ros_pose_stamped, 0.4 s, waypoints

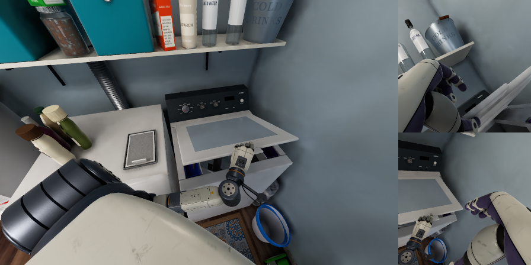R 308 50 1662, 0 0 -100, 100 0 0, 96, tips 15 -12 123, 21 106 124, 4 106 125, -13 107 122, -28 104 102. L 527 47 1156, 84 9 -53, -53 -6 -84, 29, tips 15 -17 124, 15 -78 125, 6 -43 75, -10 -40 66, -22 -39 60. Base. Head 33 47. Camera 117 42 1646, 57 37 -73, 54 -84 0
right_pose: {position: {x: 0.3081, y: 0.0502, z: 1.6617}, orientation: {x: -0.707, y: -0.707, z: 0.000, w: 0.000}}
right_gripper: {position: 0.0960}
right_thumb: {thumb_x: 0.0149, thumb_y: -0.0120, thumb_z: 0.1231}
right_index: {index_x: 0.0211, index_y: 0.1056, index_z: 0.1242}
right_middle: {middle_x: 0.0039, middle_y: 0.1063, middle_z: 0.1253}
right_ring: {ring_x: -0.0126, ring_y: 0.1067, ring_z: 0.1216}
right_little: {little_x: -0.0281, little_y: 0.1044, little_z: 0.1022}
left_pose: {position: {x: 0.5268, y: 0.0470, z: 1.1557}, orientation: {x: -0.651, y: 0.586, z: -0.324, w: 0.357}}
left_gripper: {position: 0.0290}
left_thumb: {thumb_x: 0.0154, thumb_y: -0.0166, thumb_z: 0.1242}
left_index: {index_x: 0.0152, index_y: -0.0779, index_z: 0.1252}
left_middle: {middle_x: 0.0062, middle_y: -0.0434, middle_z: 0.0746}
left_ring: {ring_x: -0.0098, ring_y: -0.0400, ring_z: 0.0661}
left_little: {little_x: -0.0215, little_y: -0.0394, little_z: 0.0597}
base: {forward: 0.0000, left: 0.0000, turn_left: 0.000}
head: {pan: 0.570, tilt: 0.822}

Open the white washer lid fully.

right_pose: {position: {x: 0.3082, y: 0.0508, z: 1.6615}, orientation: {x: -0.707, y: -0.707, z: 0.000, w: 0.000}}
left_pose: {position: {x: 0.5657, y: 0.0813, z: 1.2498}, orientation: {x: -0.667, y: 0.577, z: -0.307, w: 0.357}}
left_gripper: {position: 0.0133}
left_thumb: {thumb_x: 0.0146, thumb_y: -0.0357, thumb_z: 0.1211}
left_index: {index_x: 0.0154, index_y: -0.0779, index_z: 0.1256}
left_middle: {middle_x: 0.0061, middle_y: -0.0434, middle_z: 0.0747}
left_ring: {ring_x: -0.0106, ring_y: -0.0400, ring_z: 0.0661}
left_little: {little_x: -0.0213, little_y: -0.0395, little_z: 0.0597}
